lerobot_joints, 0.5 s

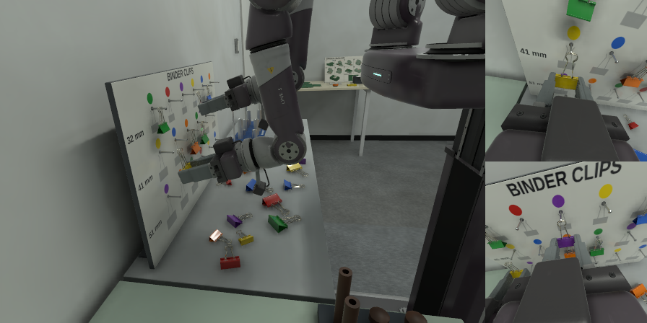R joints -36 41 39 94 37 -68 -4, 539 8 286, 96 1 -29, 1 -100 0, 32. L joints -4 60 43 90 4 -86 1, 536 174 181, 96 1 -29, 1 -100 0, 41. Torso joints 842. Base. Camera 310 678 425, 19 -90 -39, -98 -19 -5
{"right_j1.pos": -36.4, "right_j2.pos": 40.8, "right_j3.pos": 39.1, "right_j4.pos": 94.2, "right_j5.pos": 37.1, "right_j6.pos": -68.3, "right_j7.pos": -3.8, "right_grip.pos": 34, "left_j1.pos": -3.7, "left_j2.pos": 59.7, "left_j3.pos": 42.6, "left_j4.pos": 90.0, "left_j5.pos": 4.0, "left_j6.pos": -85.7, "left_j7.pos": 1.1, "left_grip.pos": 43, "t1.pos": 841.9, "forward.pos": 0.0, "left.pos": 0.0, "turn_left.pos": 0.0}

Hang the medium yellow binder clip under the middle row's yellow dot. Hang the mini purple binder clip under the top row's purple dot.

{"right_j1.pos": -35.7, "right_j2.pos": 41.8, "right_j3.pos": 38.3, "right_j4.pos": 92.8, "right_j5.pos": 36.7, "right_j6.pos": -67.3, "right_j7.pos": -4.5, "right_grip.pos": 0, "left_j1.pos": -3.3, "left_j2.pos": 60.5, "left_j3.pos": 41.5, "left_j4.pos": 88.4, "left_j5.pos": 3.6, "left_j6.pos": -83.7, "left_j7.pos": 0.9, "left_grip.pos": 0, "t1.pos": 841.9, "forward.pos": 0.0, "left.pos": 0.0, "turn_left.pos": 0.0}
